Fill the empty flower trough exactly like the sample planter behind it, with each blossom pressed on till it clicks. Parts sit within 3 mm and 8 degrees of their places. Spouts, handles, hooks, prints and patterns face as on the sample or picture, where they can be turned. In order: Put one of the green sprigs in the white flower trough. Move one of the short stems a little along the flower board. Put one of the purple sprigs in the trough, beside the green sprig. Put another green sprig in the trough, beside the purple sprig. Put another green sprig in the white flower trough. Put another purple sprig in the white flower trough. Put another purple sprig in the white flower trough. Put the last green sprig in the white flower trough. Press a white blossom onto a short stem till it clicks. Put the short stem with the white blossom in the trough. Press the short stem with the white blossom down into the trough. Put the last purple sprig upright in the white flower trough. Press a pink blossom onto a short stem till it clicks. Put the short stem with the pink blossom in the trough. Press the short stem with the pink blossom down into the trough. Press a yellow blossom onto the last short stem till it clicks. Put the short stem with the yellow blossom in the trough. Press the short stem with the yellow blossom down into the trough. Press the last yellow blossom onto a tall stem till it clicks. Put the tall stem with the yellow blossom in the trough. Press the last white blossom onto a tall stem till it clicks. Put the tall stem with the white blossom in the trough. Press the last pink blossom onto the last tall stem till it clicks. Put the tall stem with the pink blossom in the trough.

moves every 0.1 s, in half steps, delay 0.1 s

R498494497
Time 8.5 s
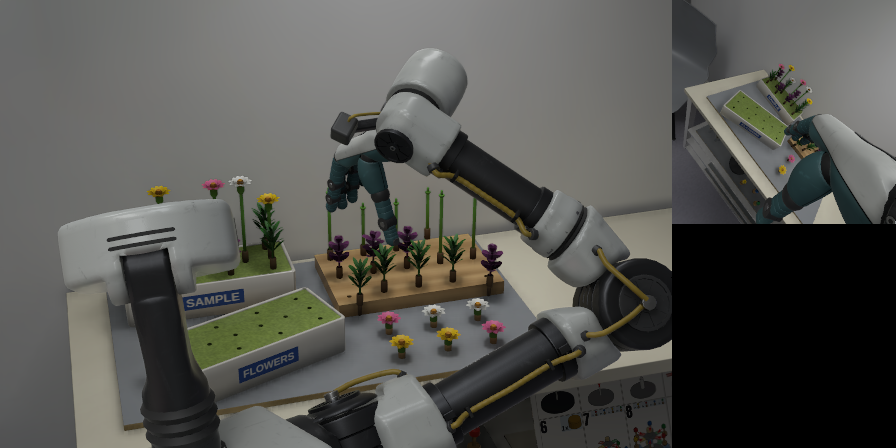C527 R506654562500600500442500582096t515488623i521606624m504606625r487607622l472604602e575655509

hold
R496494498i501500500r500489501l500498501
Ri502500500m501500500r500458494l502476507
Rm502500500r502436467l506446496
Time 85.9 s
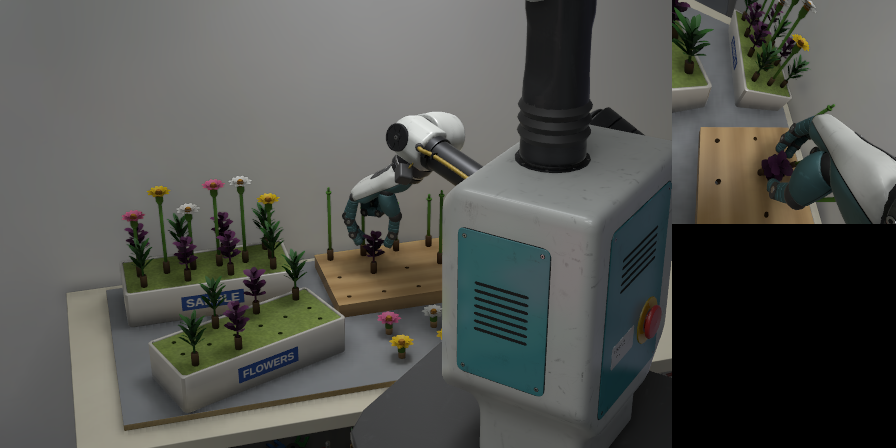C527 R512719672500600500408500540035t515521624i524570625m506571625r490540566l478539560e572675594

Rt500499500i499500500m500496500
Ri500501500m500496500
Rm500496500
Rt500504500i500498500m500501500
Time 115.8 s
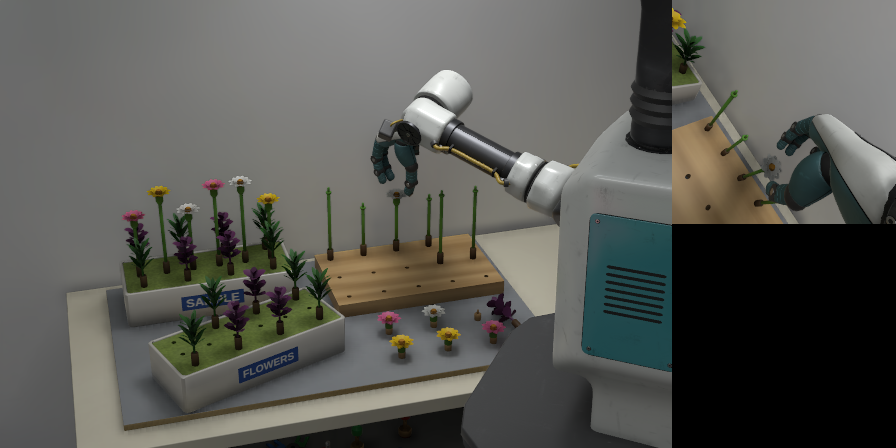C527 R522702690504599513440492579044t515517624i524576626m506576626r490541566l478539559e589674607

R503512498
hold
R500496497
hold
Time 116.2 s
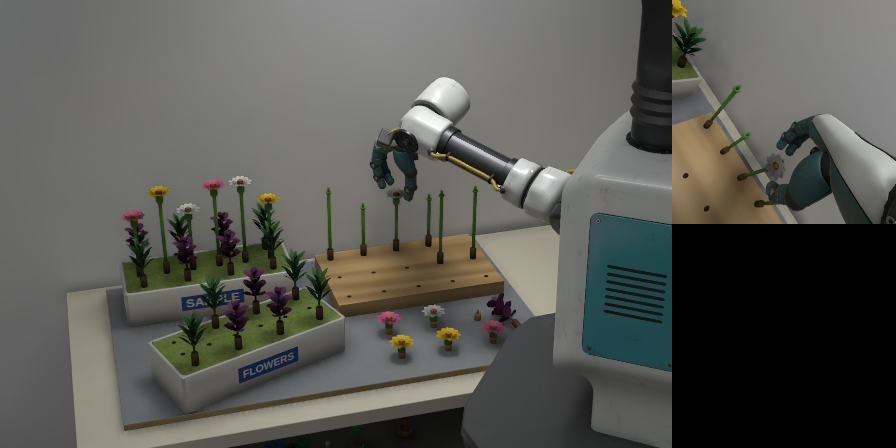C527 R522704691505599514440491579044t515517624i524576626m506576625r490541566l478539559e587676606

hold
hold
R500510497t500510500i500494500m500490500
R500524497
R500528497t500505500i500493500m500495500
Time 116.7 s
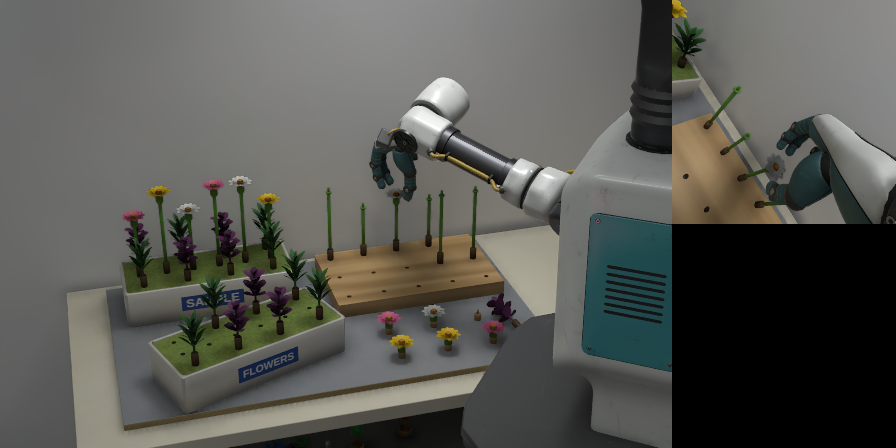C527 R522705691505599514440491579040t515519624i524575626m506574625r490541566l478539559e587676606

R500520497i500498500
R500510497t500501500i500498500m500499500r500500499
R500502497l500500499
Rt500503500i500497500m500497500r500499500l501500500
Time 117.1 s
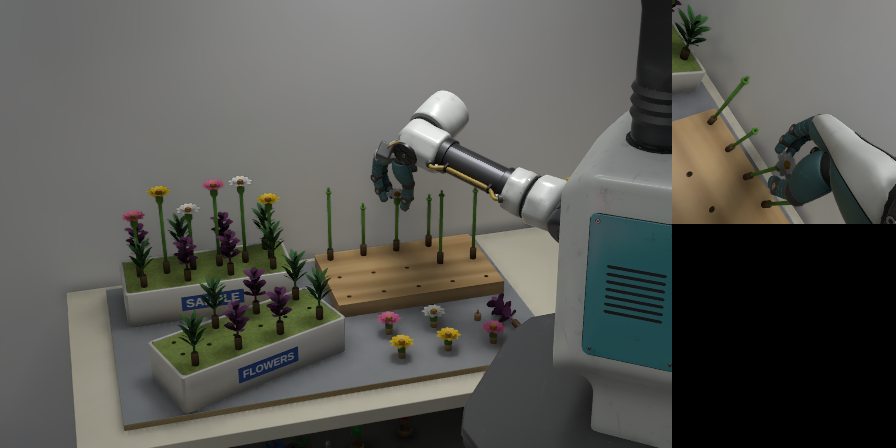C527 R522710691505599514440492579029t515524625i524569626m506569625r490541566l478539559e586677605

Rm500499500
R503490498t500501500r500500501
R502486496t500501500m500499500
R500480497m500499500
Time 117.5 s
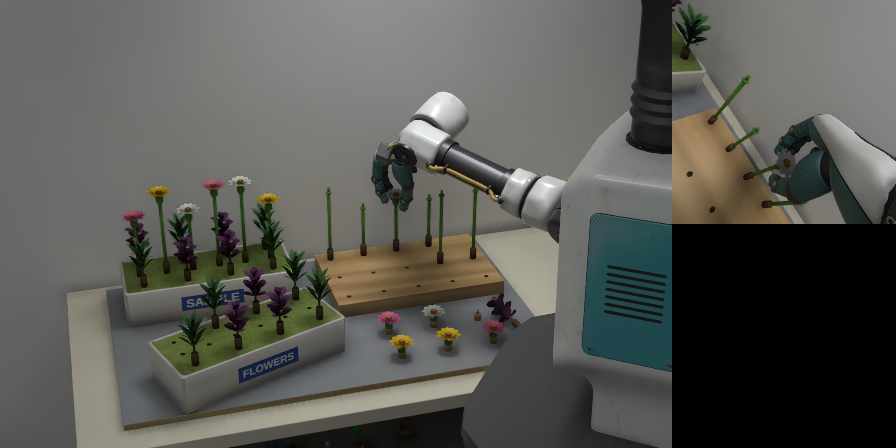C527 R522710691505599514440492579025t515527625i524566626m506567625r490540566l479539559e587677605

R500478497
R500480497
hold
hold
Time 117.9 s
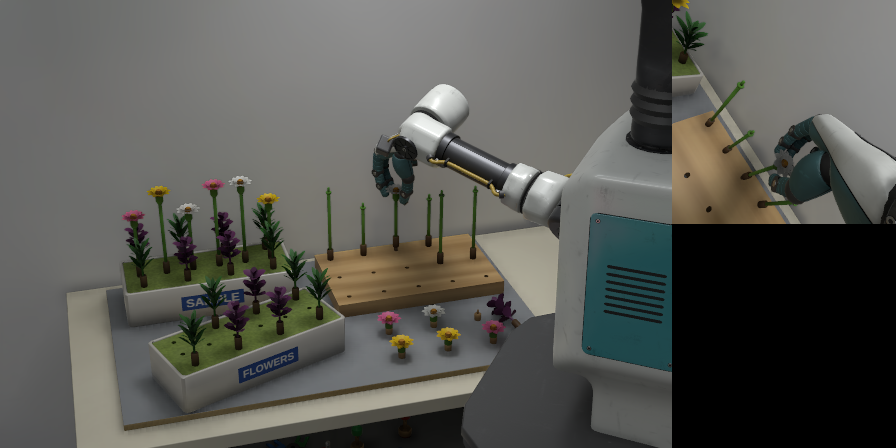C527 R522707691505599514440491579024t515527625i524566626m506566625r490540566l479539559e587676605

hold
R501518502490500503500
R502536503480500503500
R501542502484500502500
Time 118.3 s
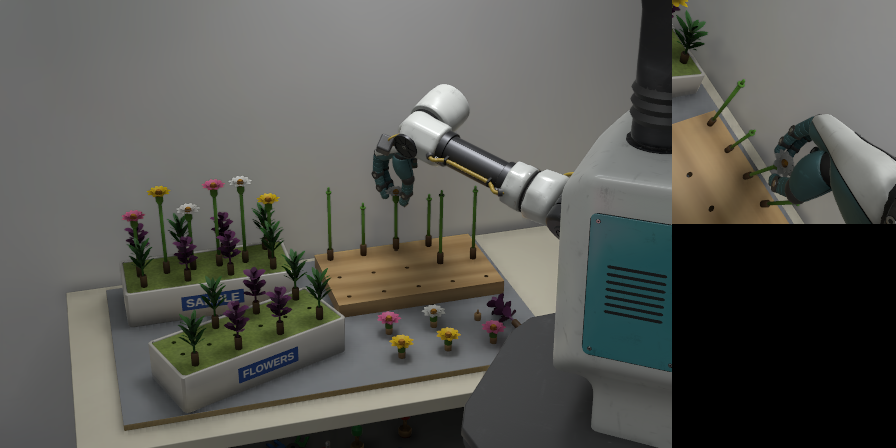C527 R522710691504599510440495580024t515527625i524566626m506566625r490540566l479539559e586676606

R500534500
R500518497
hold
R502496496
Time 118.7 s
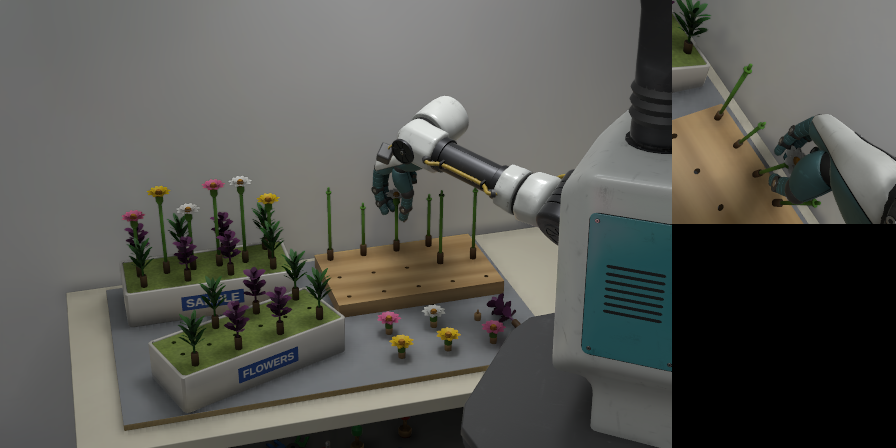C527 R522716691503600505440498580024t515527625i524566626m506566625r490540566l479539559e583676605

hold
hold
Rt500506500i500493500m500495500
R500496497
Ri500493500m500495500
